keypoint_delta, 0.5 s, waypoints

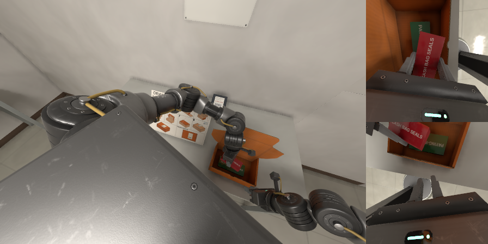R 313 651 58, -14 92 36, 99 13 4, 21. L 272 693 204, 22 96 -18, -63 0 -78, 54. Base. Head 42 56. Camera 1613, 0 83 56, 100 0 0

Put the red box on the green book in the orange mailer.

R499500500501500500501500500 L527508490530500511493499523 B500500499 E500500
